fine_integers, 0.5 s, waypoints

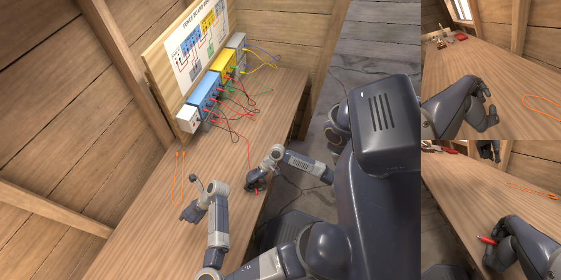R 331 -37 -3, -21 39 -90, 87 49 0, 11, tips 18 29 106, 17 66 108, 6 43 74, -10 40 66, -22 39 60. L 554 198 114, 42 -13 -90, -30 -95 0, 10, tips 18 -29 106, 17 -65 108, 7 -43 74, -10 -40 66, -21 -39 59. Base. Camera 201 355 1047, 37 -46 -81, -89 -43 -16
33064,-3716,-330,-13803,-23556,-3225,1071,1779,2879,10610,1740,6552,10768,647,4347,7405,-999,4038,6606,-2161,3875,5963,55433,19772,11420,29590,-4560,6830,1018,1778,-2904,10621,1747,-6495,10783,668,-4350,7448,-968,-4044,6589,-2093,-3876,5941,0,0,0

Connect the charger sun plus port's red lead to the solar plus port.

33047,-3715,-417,-13811,-23561,-3224,416,1780,3288,10596,1843,6101,10751,644,4378,7364,-1002,4054,6608,-2118,3926,5926,55452,19764,11412,29601,-4566,6832,1036,1773,-2928,10572,1739,-6474,10782,666,-4357,7466,-971,-4031,6533,-2076,-3874,5853,-4,2,-2
